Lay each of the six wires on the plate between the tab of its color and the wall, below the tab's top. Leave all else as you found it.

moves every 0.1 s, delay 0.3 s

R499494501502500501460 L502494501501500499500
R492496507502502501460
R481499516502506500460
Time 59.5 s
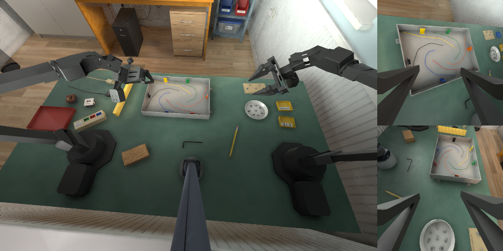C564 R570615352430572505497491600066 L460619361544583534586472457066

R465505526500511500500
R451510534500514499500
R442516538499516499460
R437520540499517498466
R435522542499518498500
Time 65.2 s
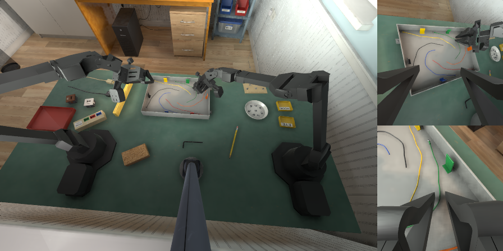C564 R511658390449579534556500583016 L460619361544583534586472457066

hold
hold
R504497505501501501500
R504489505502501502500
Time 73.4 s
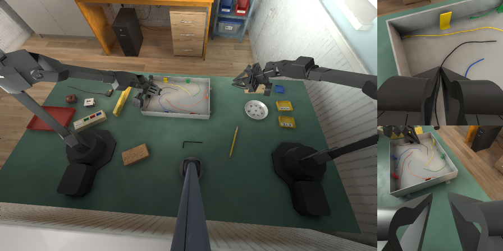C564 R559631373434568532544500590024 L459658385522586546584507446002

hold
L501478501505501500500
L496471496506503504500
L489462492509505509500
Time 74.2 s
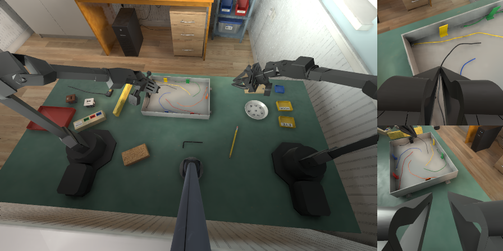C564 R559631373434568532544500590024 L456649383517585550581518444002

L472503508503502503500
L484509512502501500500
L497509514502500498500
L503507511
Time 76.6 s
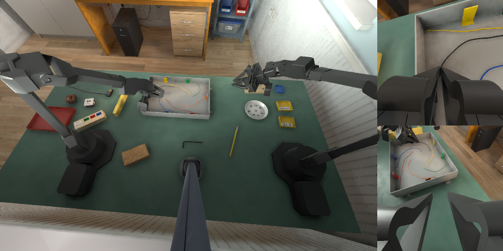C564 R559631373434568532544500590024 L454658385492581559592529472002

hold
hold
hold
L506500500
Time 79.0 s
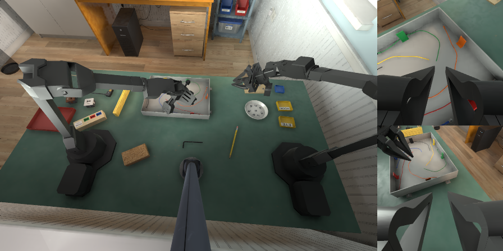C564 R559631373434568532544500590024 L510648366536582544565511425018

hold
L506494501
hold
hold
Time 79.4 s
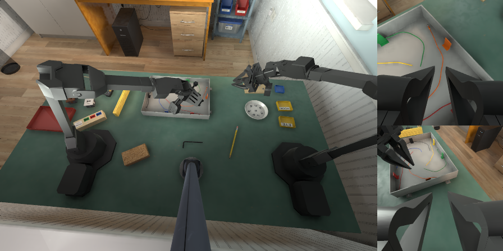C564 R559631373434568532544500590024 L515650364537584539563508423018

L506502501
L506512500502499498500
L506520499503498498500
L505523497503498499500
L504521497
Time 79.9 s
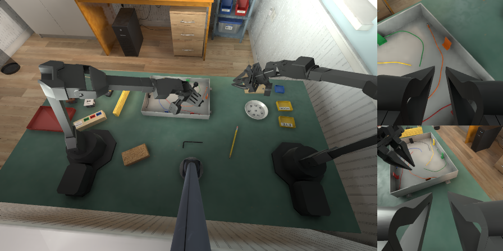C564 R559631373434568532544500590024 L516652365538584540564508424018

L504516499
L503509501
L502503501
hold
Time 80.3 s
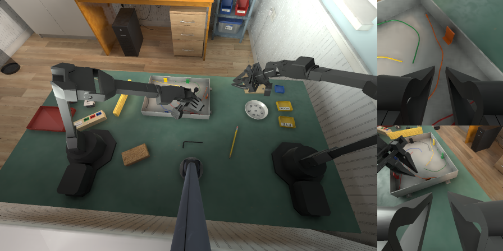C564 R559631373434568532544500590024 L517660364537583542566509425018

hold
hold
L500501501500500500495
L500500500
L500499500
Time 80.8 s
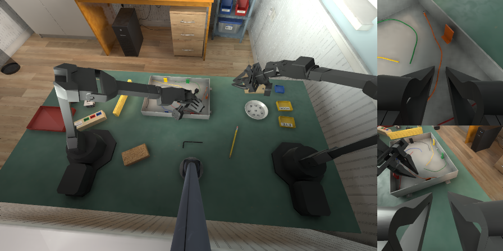C564 R559631373434568532544500590024 L517660364538582543565509425018

hold
hold
L501499499500500499496
hold
hold
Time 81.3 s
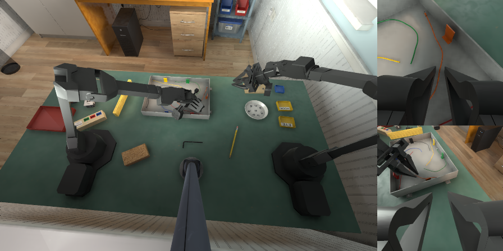C564 R559631373434568532544500590024 L517660364537582543565509425014

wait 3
L501499499500500500503
hold
L500499500500500500495
hold
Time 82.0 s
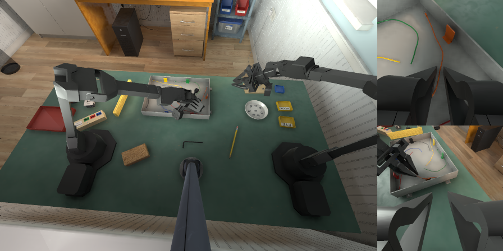C564 R559631373434568532544500590024 L517660364538582543565509425013

hold
hold
hold
hold
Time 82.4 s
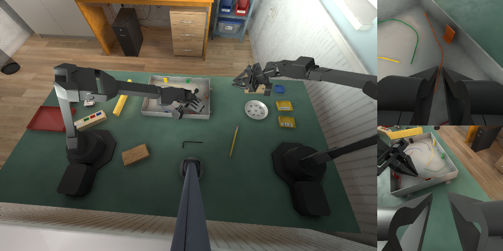C564 R559631373434568532544500590024 L517660364537582543566509425007

hold
L501499499500500500503
L501499499500500500503
L501499499500500500503
L501499499500500500503
L501499499500500500497
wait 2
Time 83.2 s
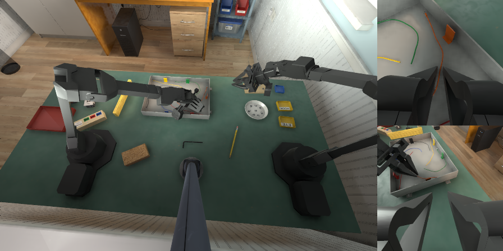C564 R559631373434568532544500590024 L517660365537582543566510425010

hold
L500499500500500499497
hold
L500499501500499499506
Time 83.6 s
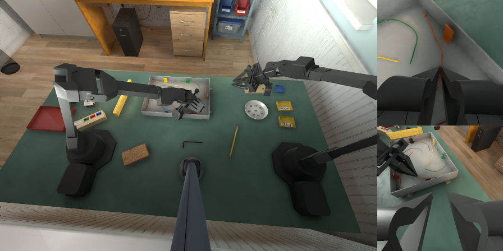C564 R559631373434568532544500590024 L517660364537582543565510425002

L501496502
L503490504501499498500
L505480505502500497497
L506468505502500496500
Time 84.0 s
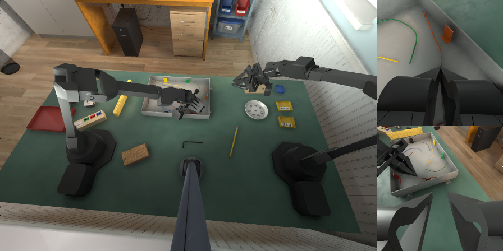C564 R559631373434568532544500590024 L517660364538582543566509425002

L507462505502500495505
L508461505
hold
hold
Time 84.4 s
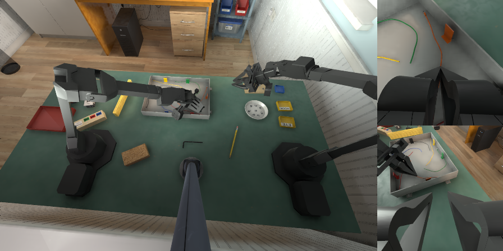C564 R559631373434568532544500590024 L517659364537583543565510425001

hold
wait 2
L502489504501499497514
L498501503501499499500
L497507502500499499500
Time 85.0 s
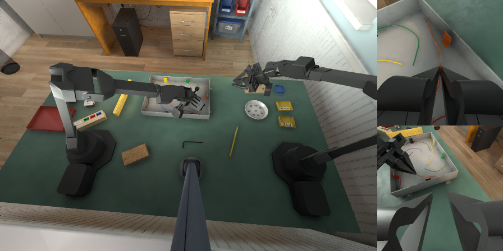C564 R559631373434568532544500590024 L517656364538582543565509425002

L497511501500500500500
L498509501
hold
L500499502
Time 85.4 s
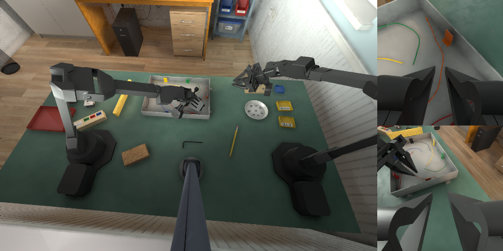C564 R559631373434568532544500590024 L516659364537582543566509425016

hold
hold
L500498502500500500497
hold
hold
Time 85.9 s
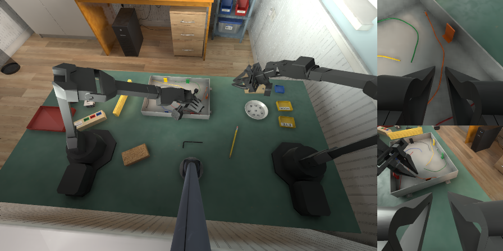C564 R559631373434568532544500590024 L516660364537582543566509425016

hold
hold
hold
L500498501500500499496
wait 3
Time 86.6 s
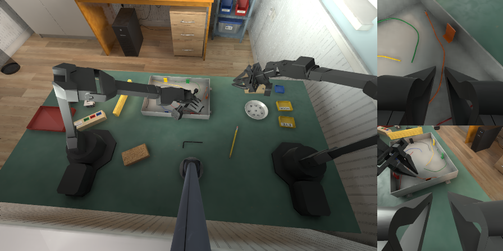C564 R559631373434568532544500590024 L516660364537582543566509425014

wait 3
L501498501500500499503
hold
L500498502500500500495
hold
hold
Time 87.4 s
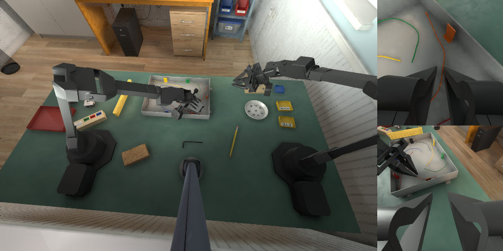C564 R559631373434568532544500590024 L516660364537582543565509425013

hold
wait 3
L501498501500499499503
L501498501500499499503
hold
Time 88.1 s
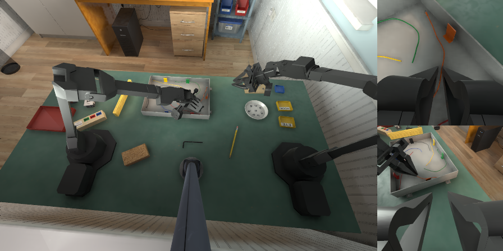C564 R559631373434568532544500590024 L516660364537582543565509425006

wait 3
L501498500501500499503
L501498500501500499503
L500498501500500500495
L500499501500500500500
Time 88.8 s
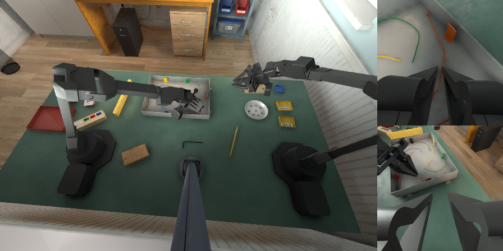C564 R559631373434568532544500590024 L516660364537582543566509425011

hold
hold
L502495501500500499500
L503489502501500498500
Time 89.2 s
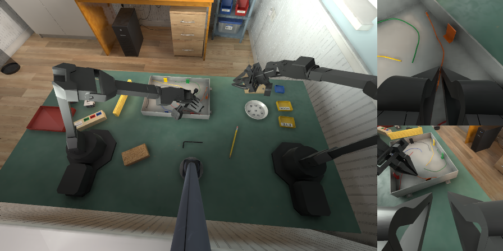C564 R559631373434568532544500590024 L516660364537582543565510425002

L505480503502500497500
L506467503502500496500
L507461503502500495500
hold
L508466504
hold
L507475504
L509469504502498494500
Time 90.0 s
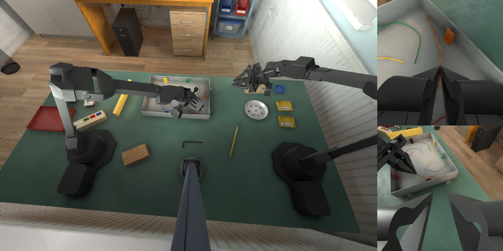C564 R559631373434568532544500590024 L516656364537582543565510425002

L513458505500494492500
L521450505498489491500
L530449505497485491500
L538455503496485491500
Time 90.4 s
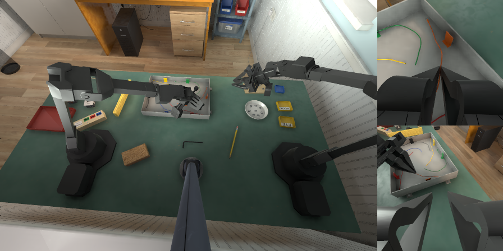C564 R559631373434568532544500590024 L517655365537582543567509426002

L543469500496488493500
L542485497498492495500
L537496494
L527506491
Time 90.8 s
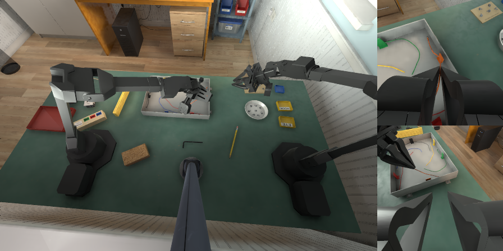C564 R559631373434568532544500590024 L526644366536582545578500438002

L514513489501500498500
L506511490
L503504493501501498500
hold
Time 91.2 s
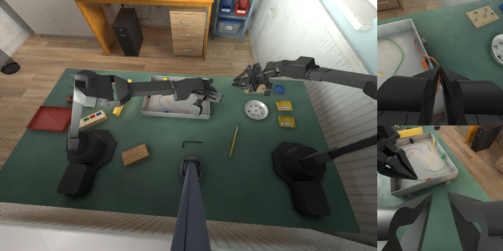C564 R559631373434568532544500590024 L534647364535582546581499441002

hold
hold
L497490499501501498500
L492486499502500497500
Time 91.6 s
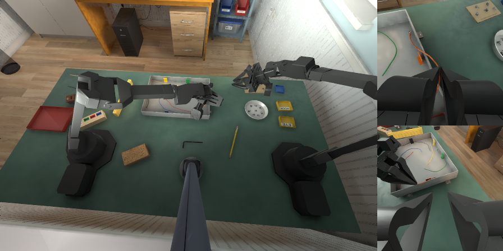C564 R559631373434568532544500590024 L534650362535582546581499441002

L487485500502500496500
L486481502502500495500
L489494502501501497500
L493507501501502499500
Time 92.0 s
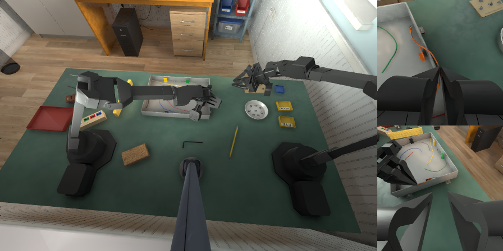C564 R559631373434568532544500590024 L531653362534582546581500441002

L496504501502507499500
L496497501503511499500
L495494502503513500500
L495489504503512499500
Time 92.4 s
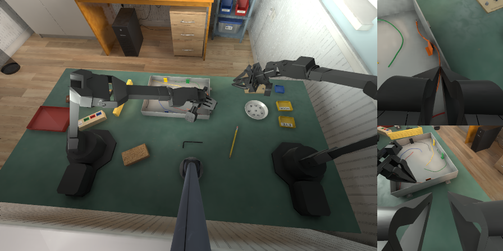C564 R559631373434568532544500590024 L528656361535582545579500439002

L499483504
L501481503502504496500
hold
hold
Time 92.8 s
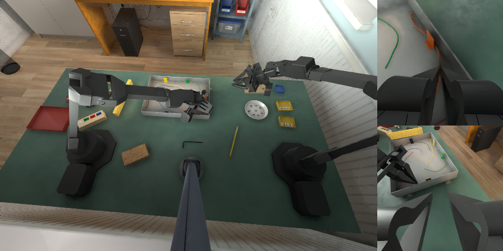C564 R559631373434568532544500590024 L526660361538583542570504428002

L502481503501500496522
hold
hold
L502481504
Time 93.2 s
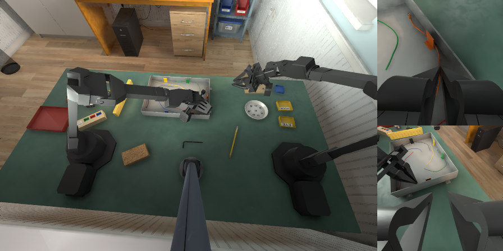C564 R559631373434568532544500590024 L526660361539582541569504427007

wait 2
L503473502
L506458496502499496500
L502444491503498496500
L494434486504498495500
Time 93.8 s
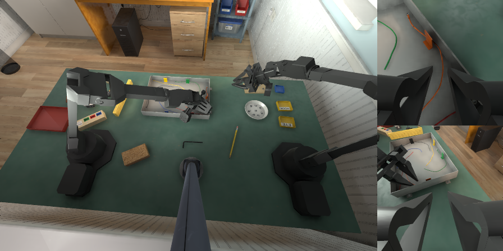C564 R559631373434568532544500590024 L526660361539582541568504427024

L478437488504496494500
L456453496505494495500
L438468506505491495500
L429475512506491495500
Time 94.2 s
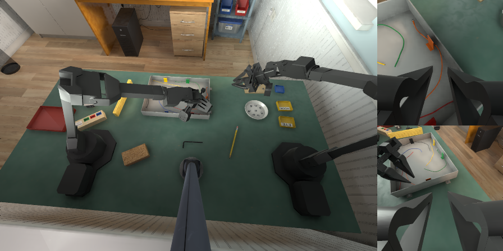C564 R559631373434568532544500590024 L524650358538582543570505429024

L425477514506491496500
L426477513506491496500
L428479511506491496500
L429481510506492496500
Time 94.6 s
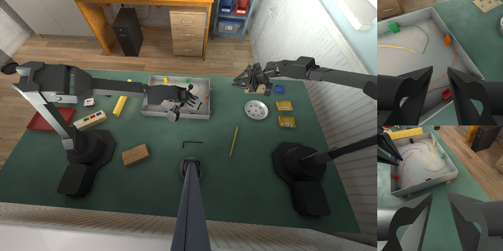C564 R559631373434568532544500590024 L505643358536579550577505437024

L429482510506492497500
L428482511506492497500
L428483511506491497500
L428485511506491497500
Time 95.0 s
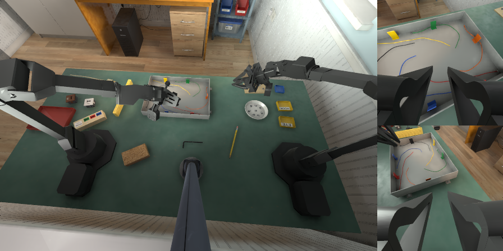C564 R559631373434568532544500590024 L481640362531576557584506446024

L428486511506491497500
L428486510506491498500
L434488509505492498500
L445490506505493498500
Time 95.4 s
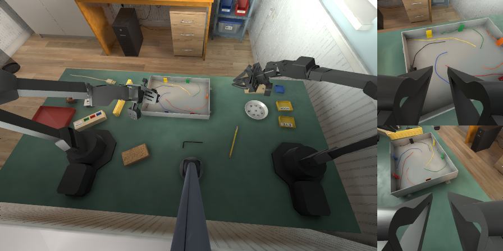C564 R559631373434568532544500590024 L458637365526572564589508455024

L462494503503495498500
L479495501
L491496500
hold
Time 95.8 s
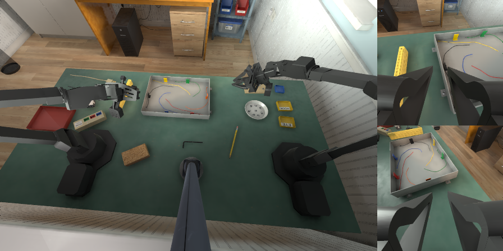C564 R559631373434568532544500590024 L437634368521569570593508464024

hold
L500496501501499498500
L500496502500496496500
L501495505498490491500
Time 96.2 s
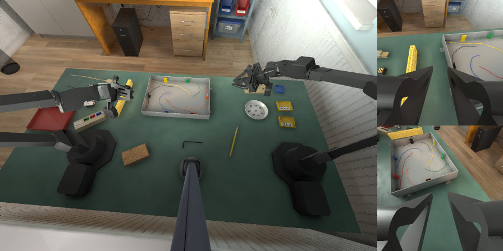C564 R559631373434568532544500590024 L434634368520568570593509465024

L501495509495483486500
L503494514491474479500
L505493518489465473500
L507493520486456467500
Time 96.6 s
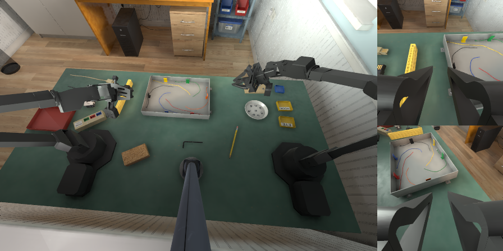C564 R559631373434568532544500590024 L433634368519569570596501473024

L509494522484449462500
L511495523482442458500
L514497523480435455500
L518499522478428453500
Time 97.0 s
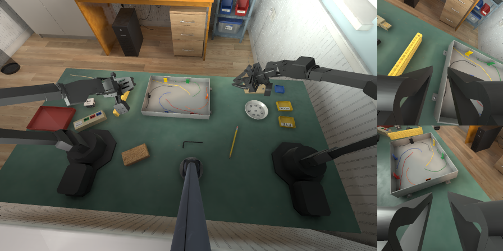C564 R559631373434568532544500590024 L435634373512575565592467520024

L523501521477423452500
L528503520475419452500
L533503519473417453500
L537503518471416455500
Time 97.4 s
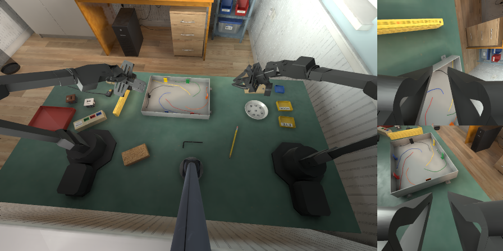C564 R559631373434568532544500590024 L439635379506585552524448582024

L541501517469416458500
L545499517466417462500
L548497516464420465500
L548494516462424469500
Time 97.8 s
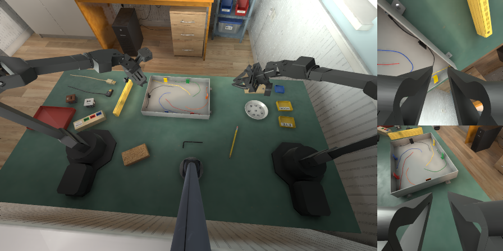C564 R559631373434568532544500590024 L449638384512595530425489565024

L548491516462430472500
L545488516462437476500
L542485516463444479500
L538483516465451482500
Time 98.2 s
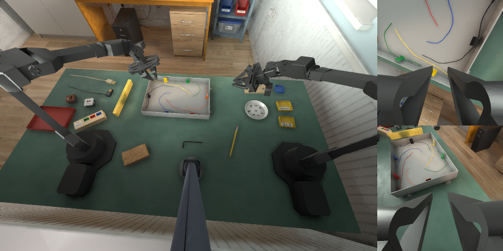C564 R559631373434568532544500590024 L464639388530595507408530475024

L533482515468459485500
L528483514472467487500
L522484511478474489500
L516485510484481492500
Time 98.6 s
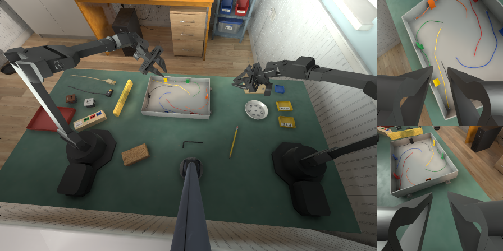C564 R559631373434568532544500590024 L476637392548587492448521417024

L511486508490488494500
hold
hold
hold
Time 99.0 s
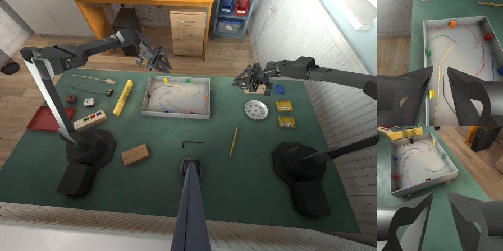C564 R559631373434568532544500590024 L481635394557581486472503404024

hold
L500507500501499501493
L498523498502499505500
L499537497503499508500
L501541497503500509500
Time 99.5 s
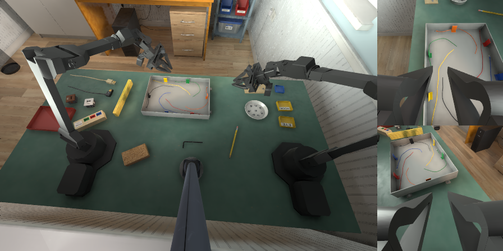C564 R559631373434568532544500590024 L481635394558580485473502404024

L504534499503500508500
L503524500503500506500
L502514501
L502506502502500501500
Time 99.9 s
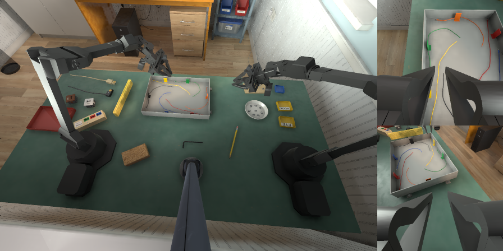C564 R559631373434568532544500590024 L481646394552585487474502404017

hold
hold
hold
hold
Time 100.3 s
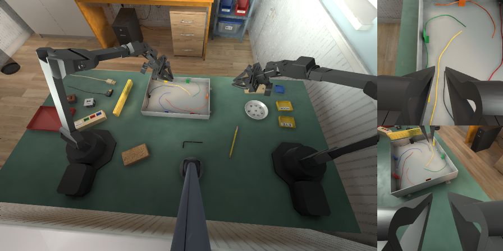C564 R559631373434568532544500590024 L481652394548587489474502404017

L504506501500500498500
L505517502
L505523501499500497500
L503522501
L502514501500499498500
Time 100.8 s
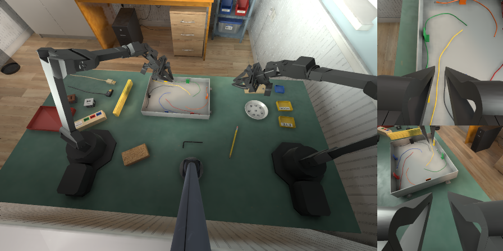C564 R559631373434568532544500590024 L481653394548587489473502404017

hold
hold
hold
hold
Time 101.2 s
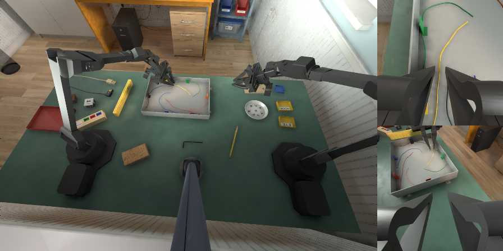C564 R559631373434568532544500590024 L482661394550586488473501404016

L500501502
L501502502
L501503502
hold
hold
L500503501500500500496
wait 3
